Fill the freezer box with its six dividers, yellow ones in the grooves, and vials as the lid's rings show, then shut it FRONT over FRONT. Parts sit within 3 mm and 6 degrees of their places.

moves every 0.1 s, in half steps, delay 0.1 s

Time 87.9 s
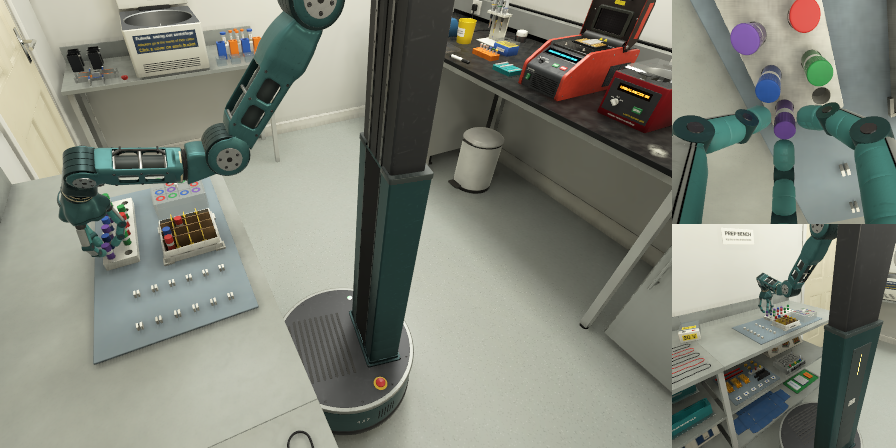C540 R366655419500600500590500457025t500480652i518510652m482510653e442603436

Rt500505500i496498500m505497500
Rt500505500i496498500m505497500
Rt500501500i499500500m501499500
Rt500503498i495497497m505497497
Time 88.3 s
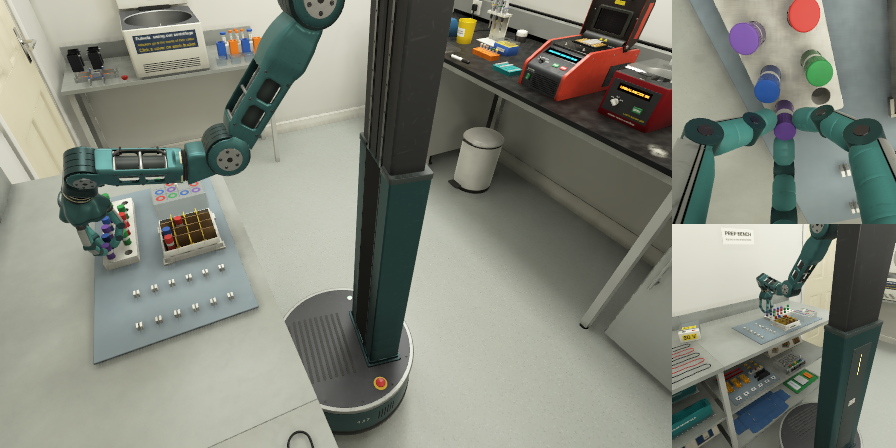C540 R366656419500600500590500457015t500485653i515508653m487508654e442603436

R500498500t500506496i491495495m509495494
R500486500t500509496i489493494m512493493
R500466500t500508496
R500440500
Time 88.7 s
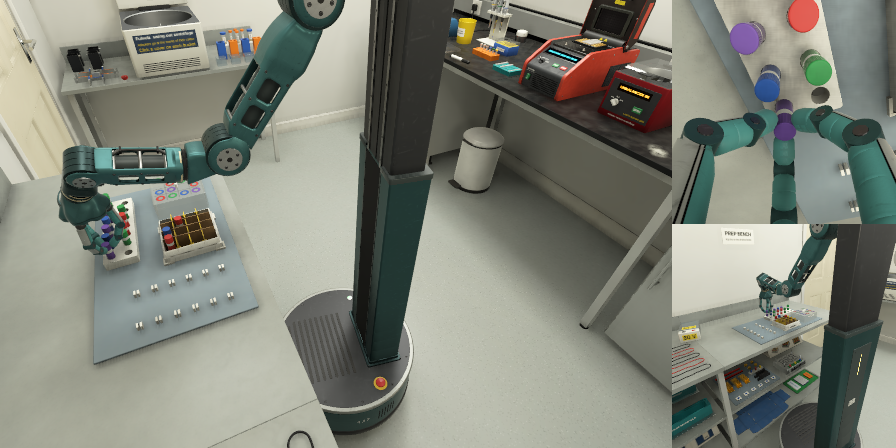C540 R366654419500600500590500457013t500485652i514508652m488507652e442603436

R502422501
R506434501
R515458507
R544480520
